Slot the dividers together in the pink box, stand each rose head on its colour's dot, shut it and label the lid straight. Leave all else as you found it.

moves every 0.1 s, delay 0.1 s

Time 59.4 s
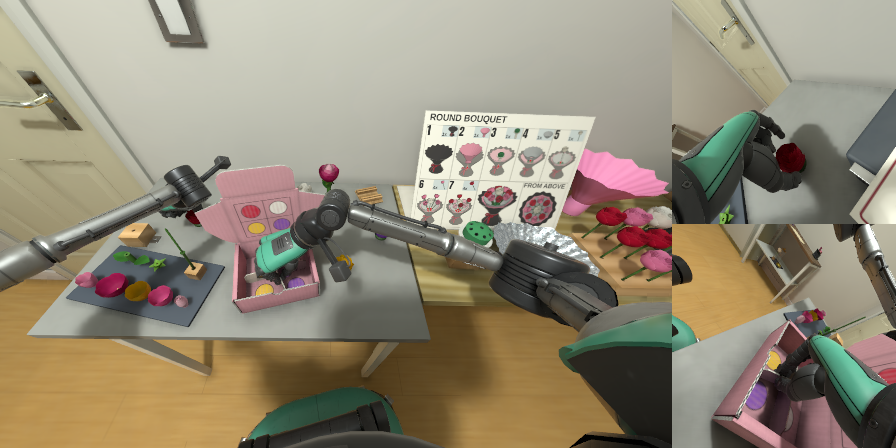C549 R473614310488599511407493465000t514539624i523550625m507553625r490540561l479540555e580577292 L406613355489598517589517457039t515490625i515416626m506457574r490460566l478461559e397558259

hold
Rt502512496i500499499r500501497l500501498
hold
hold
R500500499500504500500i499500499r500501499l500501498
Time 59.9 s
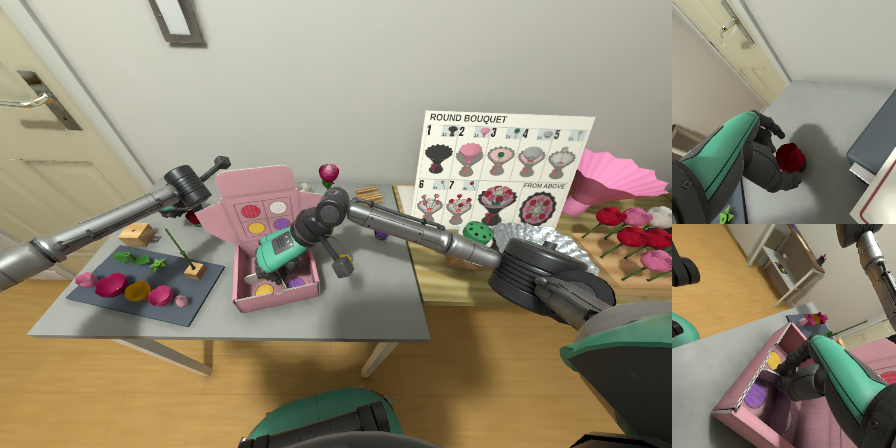C549 R473614310488599510408492461000t514539624i524549625m507553625r490541558l478541552e580576293 L406613355489598517589517457039t515490625i515416626m506457574r490460566l478461559e397558259

R500500498500509500500
R500500498500511500500
R500500498500510500500i500499499r499501499
R500502498500507500500
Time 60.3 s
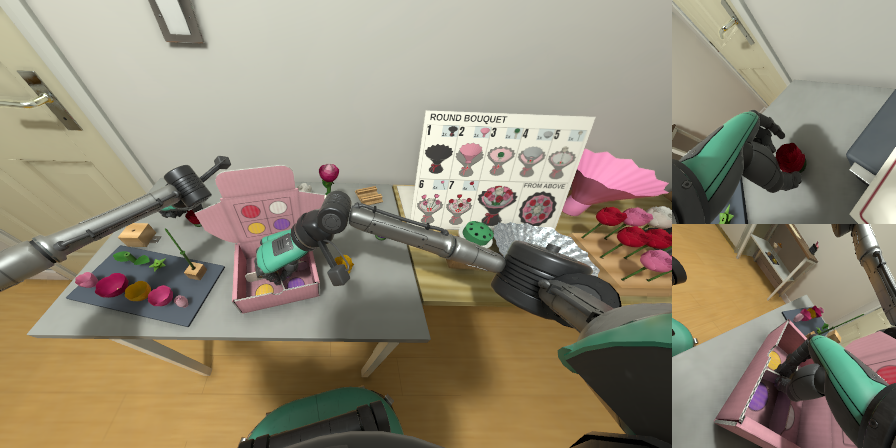C549 R473614310489599512404493472000t514539624i523550625m507553625r490542557l478542551e581577291 L406613355489598517589517457039t515490625i515416626m506457574r490460566l478461559e397558259

R500504499
hold
R500503500500500500500
R499503499500504500500
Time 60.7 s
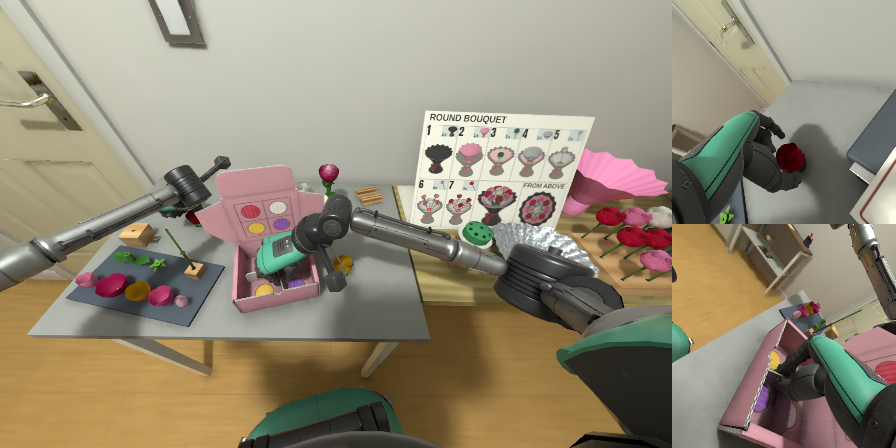C549 R473614310489599512403492476000t514539624i523550625m507553625r490542556l478542551e582577291 L406613355489598517589517457039t515490625i515416626m506457574r490460566l478461559e397558259

R498503499500509500500
R497502498500512500500
R496502498499513500500e500503497
R497502498499509500500
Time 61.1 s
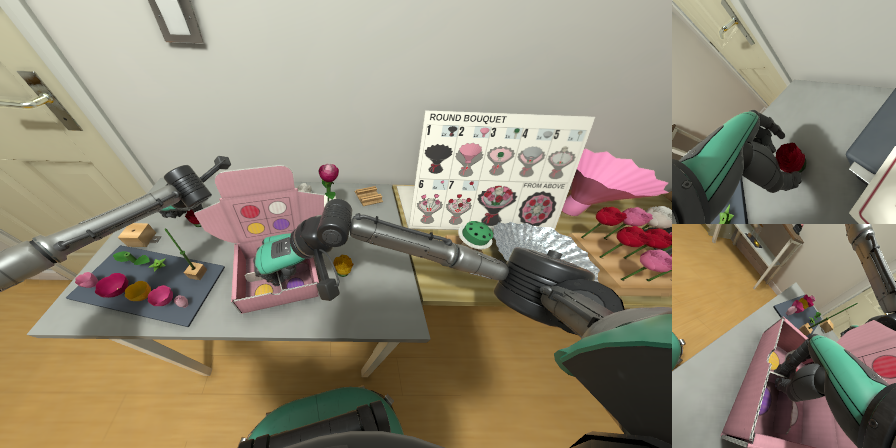C549 R473614309490599513401492489000t514539624i523549625m507554625r490542556l478542551e582578290 L406613355489598517589517457039t515490625i515416626m506457574r490460566l478461559e397558259

Rt504512496i500501499
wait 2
Rt502506498m499497499
R500501500t499500500m500499500
Rt500499500m500501500
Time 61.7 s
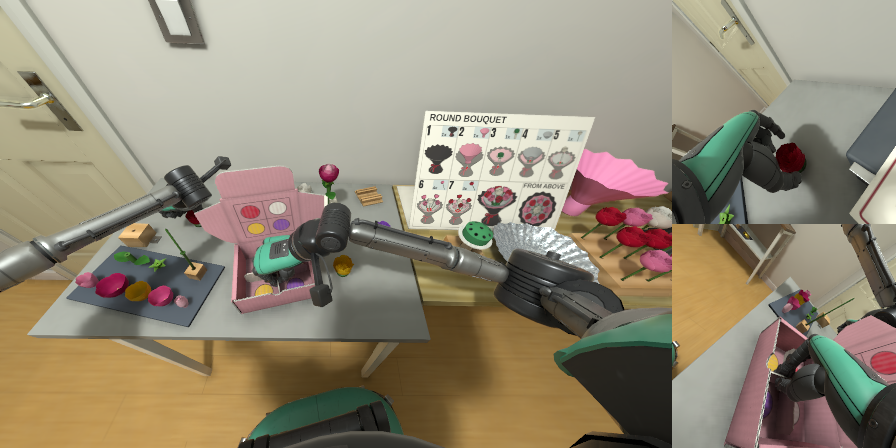C549 R472614309491599513401492494000t514538624i523549625m506554625r490542556l478542551e582579289 L406613355489598517589517457039t515490625i515416626m506457574r490460566l478461559e397558259

R500500500t500499500i500502501m500502500
R500493499t501499500i500505502m500503500
R500485499t501498500i501508502m500503500
R500476500t501495500i500510500m500505500r500500503l500499503
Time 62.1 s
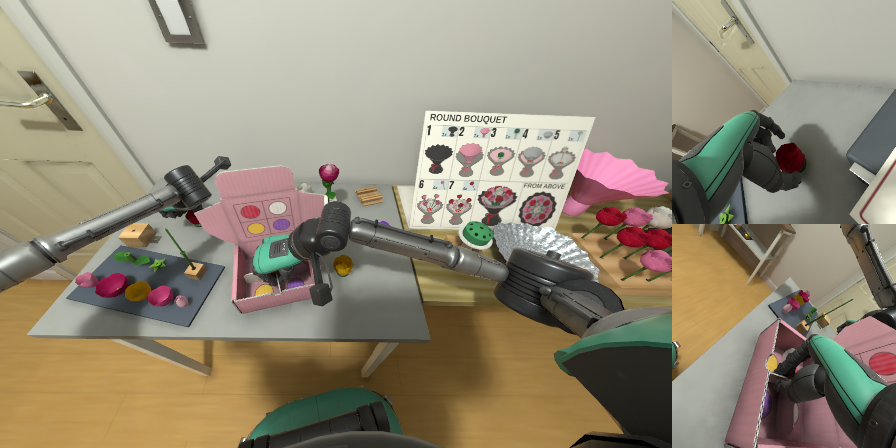C549 R472613309491599513400492494003t513536625i523552626m506556625r490542556l478542551e582579289 L406613355489598517589517457039t515490625i515416626m506457574r490460566l478461559e398558259

R500472500t501497500i501511501r500499504
R500468501t501499500i500505499m500502500r501497504l501498506
R500469500i501501499r500499505l500499503
R500474500r500499505l500500503
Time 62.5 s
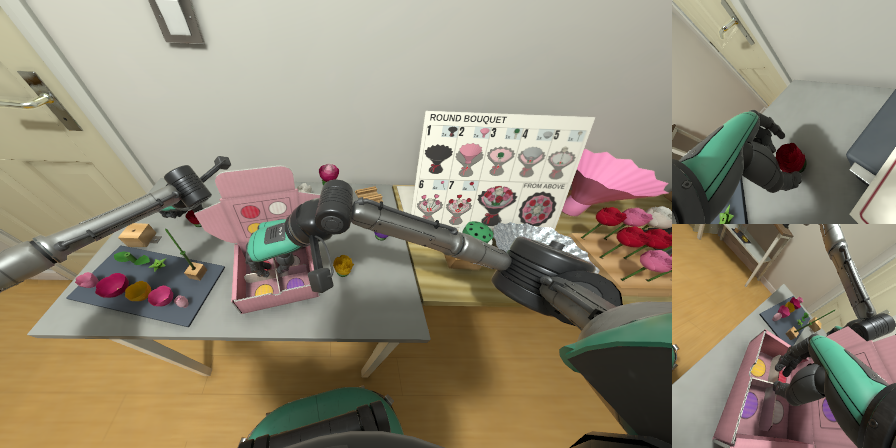C549 R472601309491599513401492494013t515533625i523561626m506560625r490540561l478540556e581576292 L406613355489598517589517457039t515490625i515416626m506457574r490460566l478461559e398558259

R500483499r500501503l500500502
R500491500r500500502
R500497500r500500502l501500501
Rl501500501
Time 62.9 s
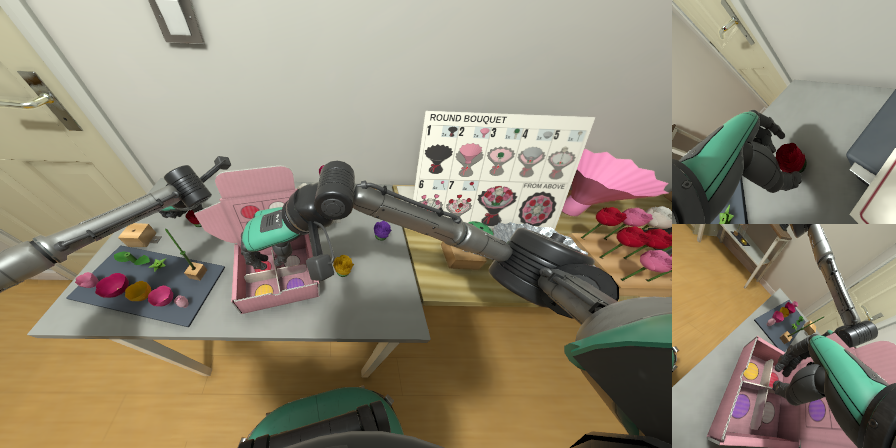C549 R472595309491599513401492494012t515533625i524560625m507560625r490540566l478540558e580573295 L406613355489598517589517457039t515490625i515416626m506457574r490460566l478461559e398558259

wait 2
Rt500495501i500507502m499497498
Rt500482502i499522503m499487485
Rt500467501i496534501m499482467
Rt500462498i493536497m499489459l500499501
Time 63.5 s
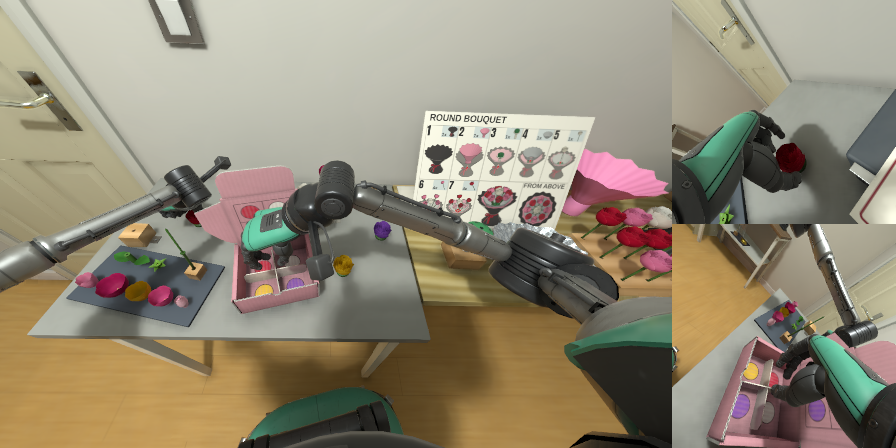C549 R472595309491599513401492494026t515522626i524575628m506550615r490540566l479540559e580573295 L406613355489598517589517457039t515490625i515416626m506457574r490460566l478461559e398558259

Rt500472496i493524495m500498468
Ri495511497m501501483
hold
hold
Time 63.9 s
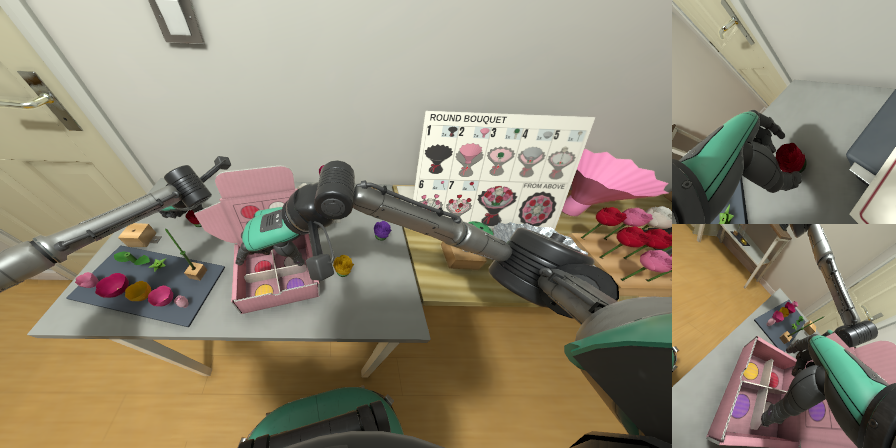C549 R472595309491599513401492494071t515489623i516606624m505544576r490540566l479539560e580573295 L406613355489598517589517457039t515490625i515416626m506457574r490460566l478461559e398558259

R510500503499501499500t500507501i499498500 Lt500498500i500502500
R521501506498502498500t500513501i499494501 Lt500493500i500508500
R534501509497503498500t501515501i500489501 Lt500489500i500512500
R543500512496503497500t500513500i500491500 Lt500490500i500512500
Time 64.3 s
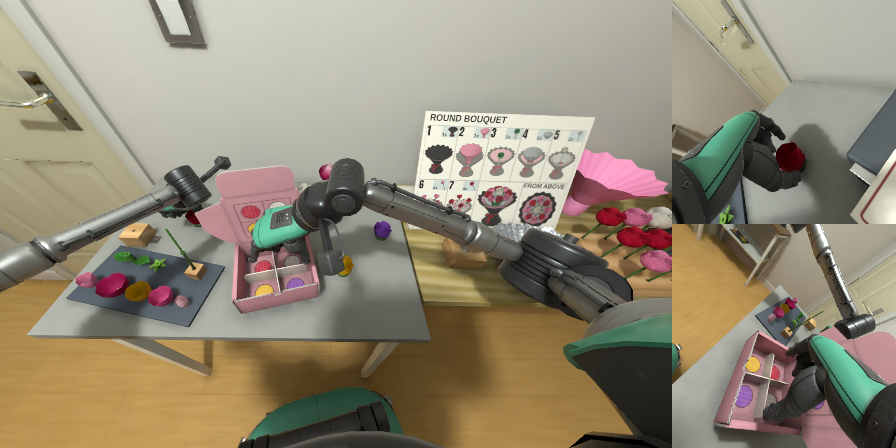C549 R480596311493599511400494497054t515500624i515596627m506543575r490540566l479539560e586572293 L406613355489598517589517457029t515484625i515424626m506457574r490460566l478461559e398558259

R548499516496505497500t500506500 Lt500491500i500506500
R549498518497505497500t500506500i500493499 Lt500497500i500504500
R548499520497506495500t500506500i500499500m500500499r500500499 Lt500496500
R547499523496507494500t500507500i500499500m500500497r500500497l500501498 Lt500497499i501506499r500500499
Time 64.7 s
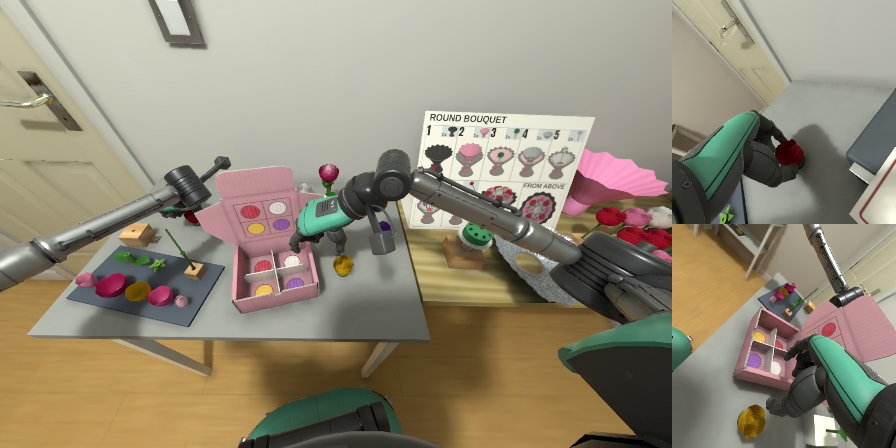C549 R500595318498600507400498504041t515509624i515587626m506543575r490540566l479539560e601565286 L406613355489598517589517457020t515478625i515429626m507457574r490460566l478461559e397558259

R545501527495507494500t500501500i500497500m500501500r500500499l501500500 Lt500495499i501507499m500500498r500500497l501500498
R543502531495506494500i500497500m500500501r500500501 L500498500i500507499m500500497
R540503534495506495500i500497500l500500501 L501490499500499501500m500500497r500500497l501500497
R538504536495506495500t500503500m500500499 L502480497m500500497r500499498l500499498
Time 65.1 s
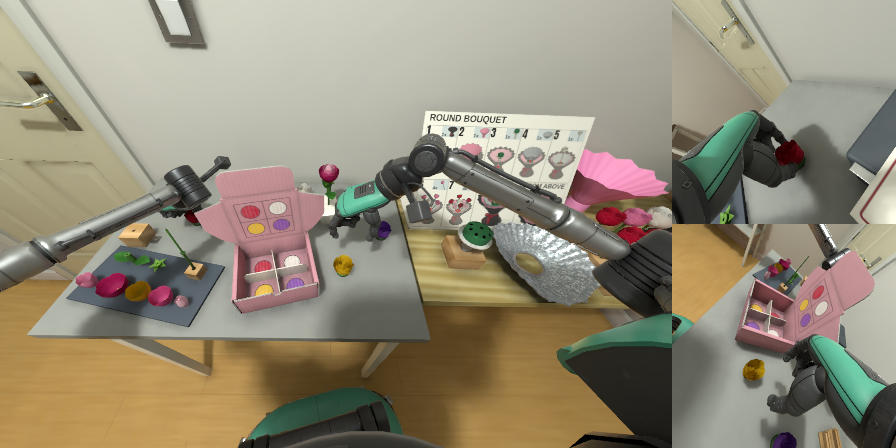C549 R518596330506600500401506513038t515511624i515585626m506543575r490540566l479539559e607560283 L406612355489598517589517458015t515476624i515435625m507457571r490460563l479461557e397558259

R537508537494506495500t500504500i500497500m500500497r500501498l500500498 L506469490501498501500e492488497
R536511536494507495500t500501500i500499500m501500500r500501500l501500500 L510461481i500502500m500499500e488485494
R531513531494507495500t500497500m500500501r500500501 L514456474500498500500t500498500i500501500m500500501r500500501l500500501
R525514524495506496500l500500501 L516454471m500500502
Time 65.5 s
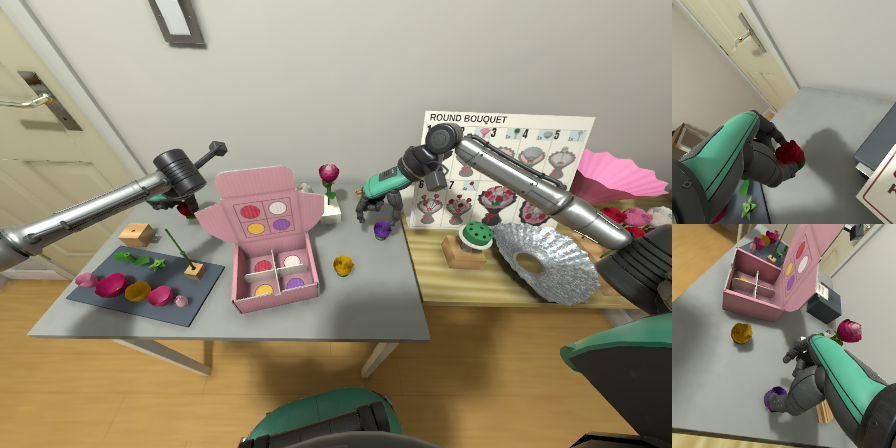C549 R531599343511599491403513521035t515513624i515583626m506543573r490541565l479539559e606559284 L409600350488598518590519460015t515476624i515435625m507456570r490459562l479460556e395554257

R516513516497504497500 L516454470499499500500l501501502
R510512509498503498500 L516455470r500500501
R504507504 L518457468499499500500m499500501e493485496
Re501497501 L520458467r500500501e495485498
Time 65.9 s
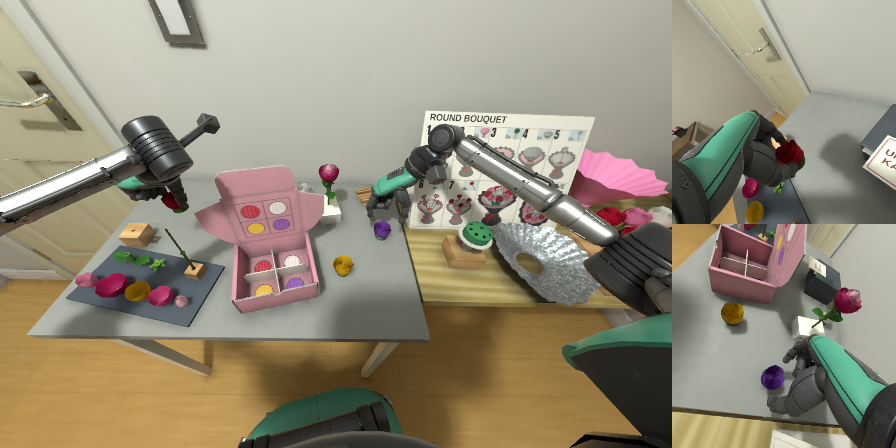C549 R537605348514598485405518525038t515510624i515583626m506544574r490540566l479539560e604560286 L416579336487598518590519461015t515476625i515434626m507457571r490459563l479461558e390548254

L524464464500500500500m500500501e495473499
L527471462e493453498
L531482460r500500501e499442501
L535494460499500501500e506445505
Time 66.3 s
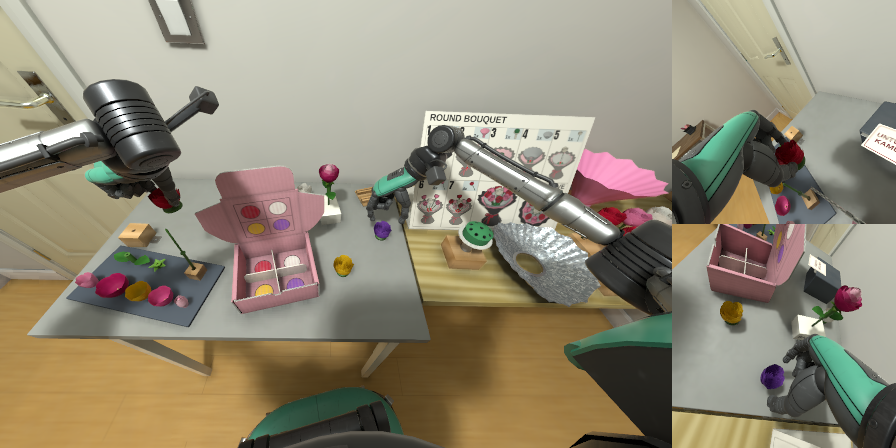C549 R537605349514598485405518525038t515510624i515583626m506544574r490540566l479539560e604559286 L427568321487597519590520461015t515476625i515434626m507457572r490459564l479461558e387532253

L539508466499500502500m500500501l500500501e515457514
L541521474500499501500e524473524
L541532488e531483531
L538539501500500500500e539486534
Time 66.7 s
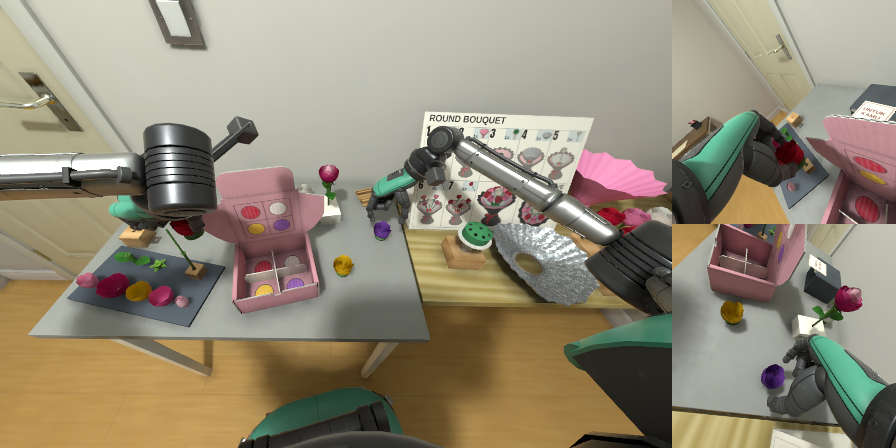C549 R537605349514598485405518525038t515510624i515583626m506544574r490540566l479539560e604559286 L444575311486597520590521462015t515476625i515434626m507457573r490459565l479461559e396520262

L533542511e541487532
L529543516500501499500e538499528
L524540516500501498500e528513522
L518535515499502498500e520518516
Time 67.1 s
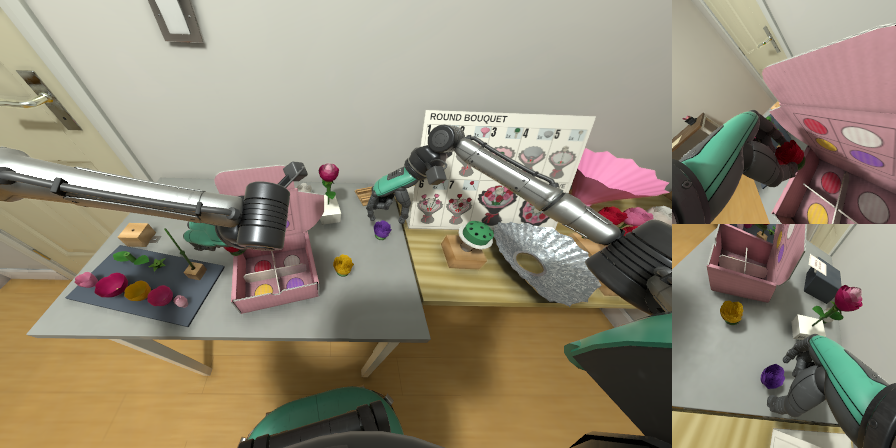C549 R537604348514598485405517525038t515510624i515583626m506544574r490540566l479539560e604559286 L455590316486597520590521461015t515476625i515434626m507457573r490459565l479461559e408517271

L511527511498503498500e511514509
L506518507498503498500
L503509503
L501504500499501499500
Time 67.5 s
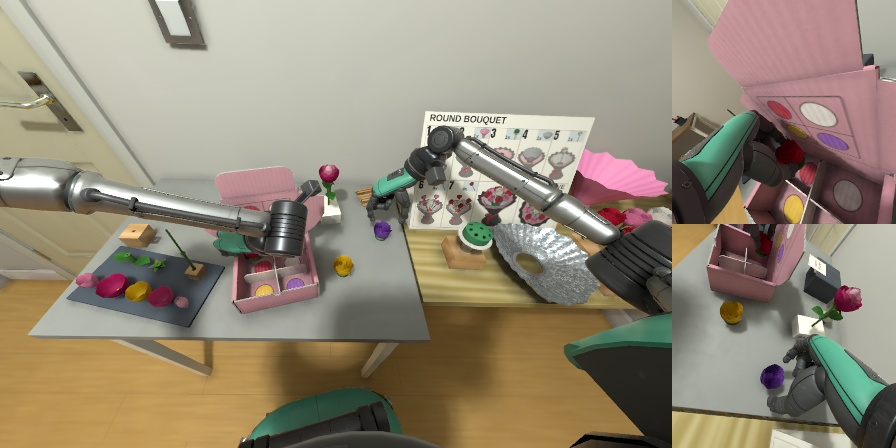C549 R537605349514598485405518525038t515510624i515583626m506544574r490540566l479539560e604559286 L459601320489598518589518458015t515476625i515434626m507457573r490459565l479461559e415524277

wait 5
R500499500
hold
hold
hold
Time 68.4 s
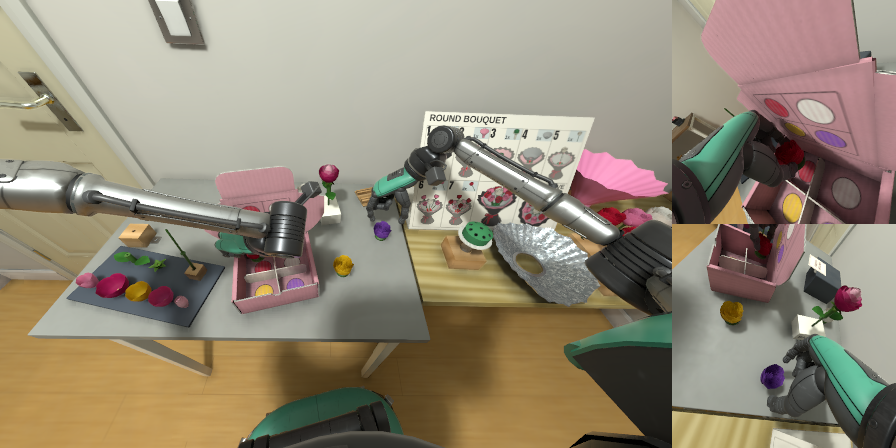C549 R537605349514598485405517525038t515510624i515583626m506544574r490540566l479539560e604559286 L459601320489598517589517457015t515476625i515434626m507457573r490459565l479461559e415524276

R497505501 L500506499
R494511502 L500513499
R494516502 L500518499
R497517501 L500519499
R499515500 L500517499
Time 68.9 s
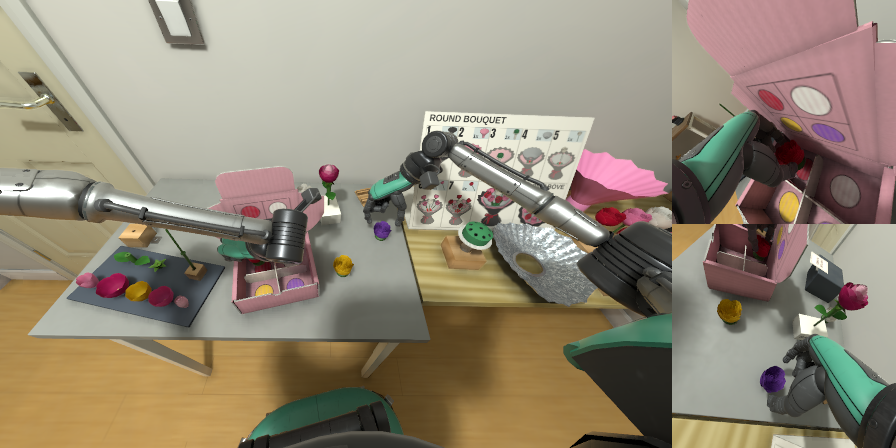C549 R536608349514598485405518525038t515510624i515583626m506544574r490540566l479539560e603561287 L459606320489598517589517457015t515476625i515434626m507457573r490459565l479461559e415526277

R500511500 L500513500
R500505500 L500509500e504502502
L500507500
L500504500
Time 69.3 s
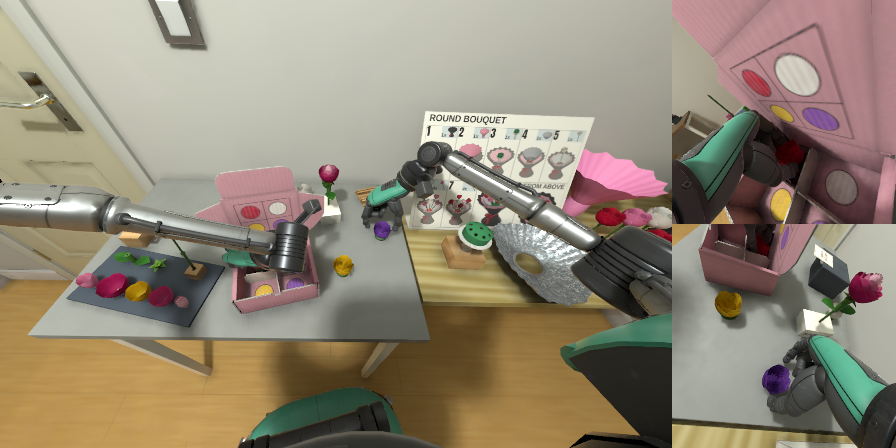C549 R535613350514598485405518525038t515510624i515583626m506544574r490540566l479539560e602563287 L459612320489598517589517457015t515476625i515434626m507457573r490459565l479461559e417529278

hold
R500500500
hold
Rt500503500i500498500
Rt500509500i500492500 Lt500499500i500499500
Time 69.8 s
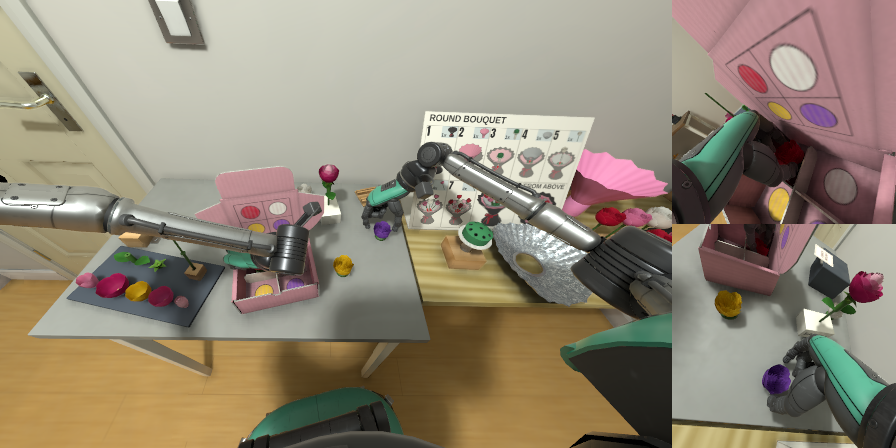C549 R535613350514598485405518525037t515511624i515583626m506544574r490540566l479539560e602563287 L459612320489598517589517457015t515476625i515434626m507457573r490459565l479461559e417530278

Rt500512500i500489500 Lt500502500i500496500m500499501r500500501
Rt500511500i500488500 Lt500504500i500494500l500500501
Rt500502499i500496499r500500499 Li500495500
Rt500504499i500495499m500500498r500500497l500500498 Li500496500r500501501
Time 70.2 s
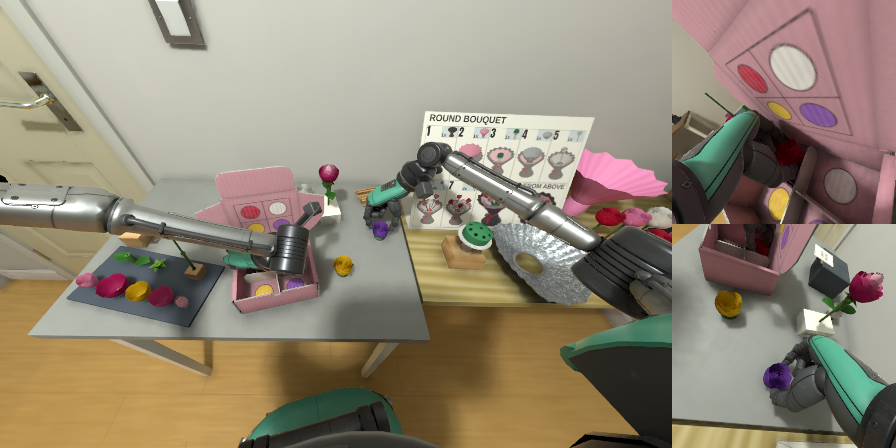C549 R535613350514598485405518525021t515521625i515572626m506543574r490540566l479539560e602563287 L459613320489598517589517457022t515479625i515429626m507456574r490459566l479461559e417530278

Rt500504499i500495499m500500497 Li500498500
Rm500500497r500500497l501500497 Li500500499
Rm500500497r500500497l501501498 Li500501500
Rm500500497r500501498l501501498
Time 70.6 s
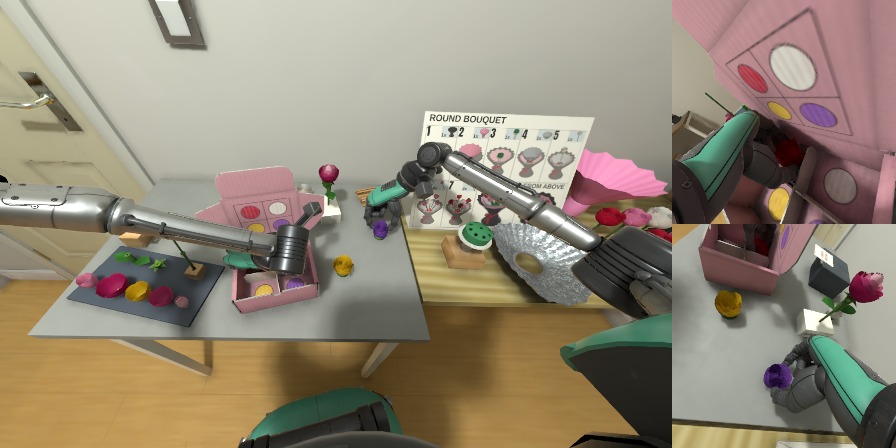C549 R535613350514598485405517525018t515523624i515569625m506544570r490540562l479539556e602563287 L459613320489598517589517457024t515480625i515426625m507456574r490460566l479461560e417530278

Rt500503500i500497500r500501498 L500499500
Rl500500499 L500492499r499499500
Rt500503500 L500484499
Rt500504500i500496499 L500474499501500500500
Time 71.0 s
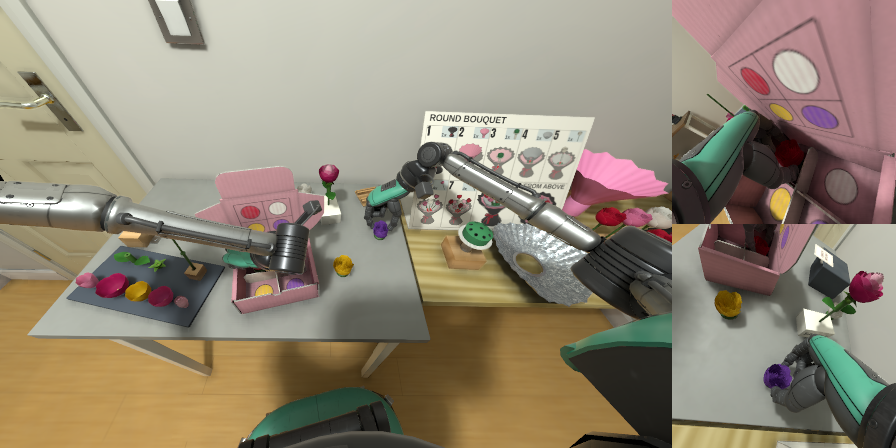C549 R535613350514598485405518525018t515524624i515569625m506543568r490541561l479540555e602563286 L459611320489598517589517457024t515480625i515427626m507456574r490460566l479461560e417529278

L499467497501499500500
L493461490503499501500r501500500e487477490
R500498499t500504499i501496499 L484459482504499501500e481473484
R499491498 L476458479503502501500
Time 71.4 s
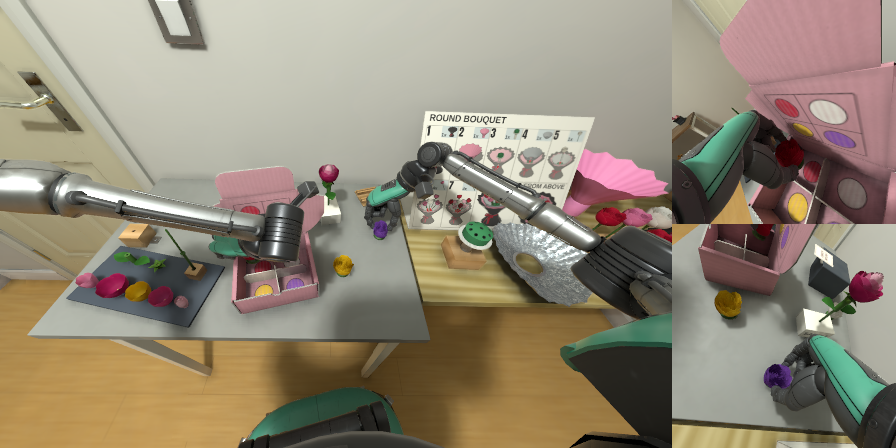C549 R535613349514598485405517525016t515525624i515568625m506543568r490541561l479540555e602563286 L456595316488597521589520459024t515480625i515427626m507456574r490460566l479461560e411520273

R496482495 L469460481501504500500
R487474486500501500500i500497500 L463462490500506499500
R479470476500502500500 L458466500499506498500
R472470468500503501500 L455473512500506496500
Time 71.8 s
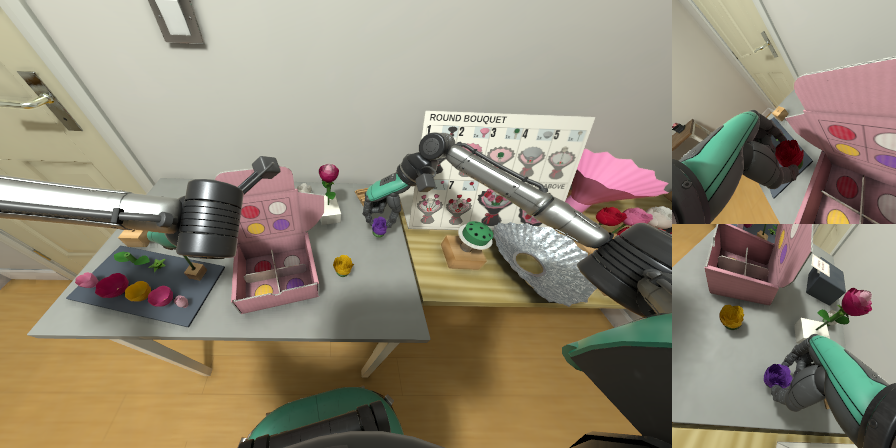C549 R531604344514598485405517526015t515526624i515568625m506543568r490541561l479540555e604560286 L442579312491597522586519452024t515480625i515427626m507456574r490460566l479461560e394512257

R469472465500503501500 L455480521500506495500e466502452
R466476463500502501500t500502500 L456491529501507493500e474508459
R464479464500501501500t500501500i500498499m500500501r500500501l500500501 L458500534501508492500e481512468
R460482465500501502500i500498500m500500502r500500502 L462514535501508493500
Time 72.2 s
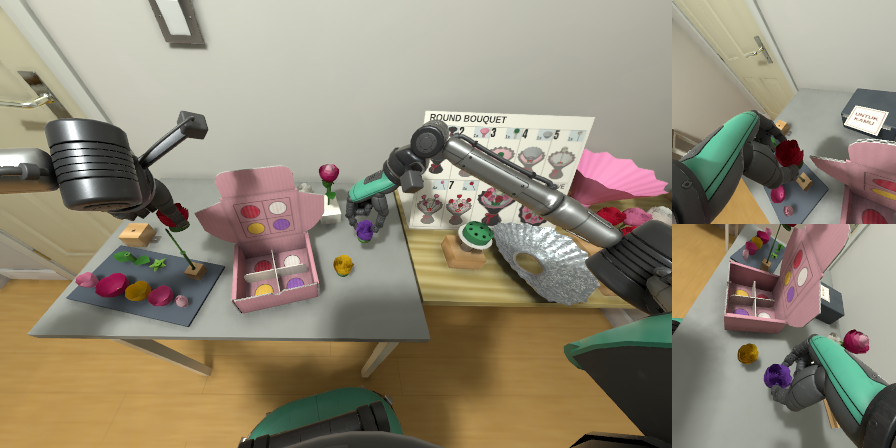C549 R517594330512598486406516530015t515525624i515568625m506543568r490541561l479540555e604560287 L425575322503597523582511444024t515480625i515426626m507456574r490460566l479461560e383515240

R458485467t500501500l500500502 L467526533500507495500
R455487471501500501500m500500502r500500502 L473531528501504498500
R453491474501500501500m500500502 L478528522
R452500476500500501500e465509519 L484521514502500500500
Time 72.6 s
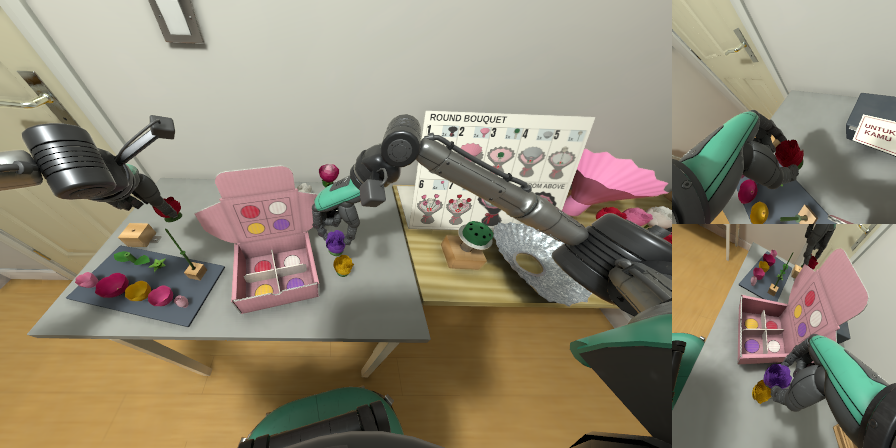C549 R499588317510599487406514531016t515524624i515569626m506543570r490541563l478540557e594563293 L413585334508597523579508439024t515480625i515426626m507456574r490460566l479461560e381521238

R455510478498501500500l501499501 L490514509502500501500
R463520483497501499500m500501501r500499501 L495507504
R473525488498502498500
R484524493m500500501
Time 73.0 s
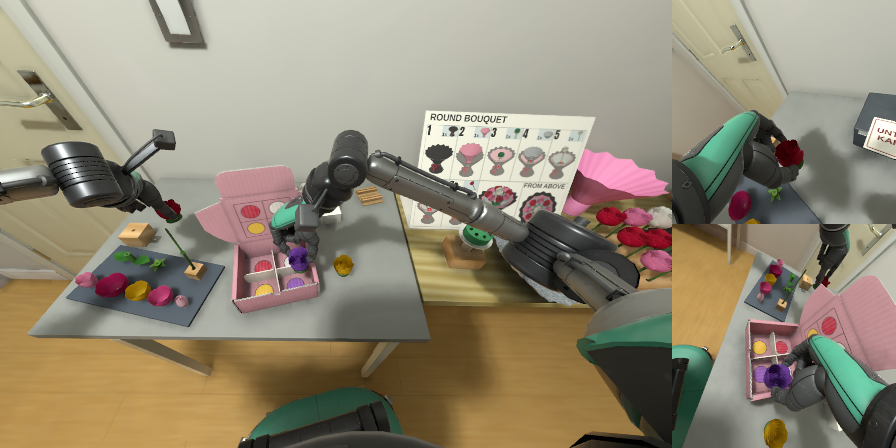C549 R484595310512598484407517532017t515524624i515569626m506543572r490540564l479539558e581568298 L410588336507597525578510439024t515480625i515426626m507456574r490460566l479461560e381522239

R492518496501502499500m500500501
R498509498
R500503499
hold
